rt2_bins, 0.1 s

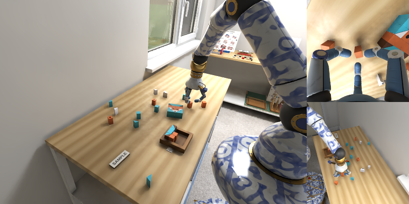R 421 -291 39, 0 1 -100, 95 31 0, 35, tips 0 -26 132, 22 12 132, -22 13 133. Base. Camera 247 479 489, 40 -75 -52, -87 -50 5

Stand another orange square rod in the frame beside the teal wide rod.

0 128 128 128 128 128 128 192 128 128 128 128 128 128 128 128 128 128 128 128
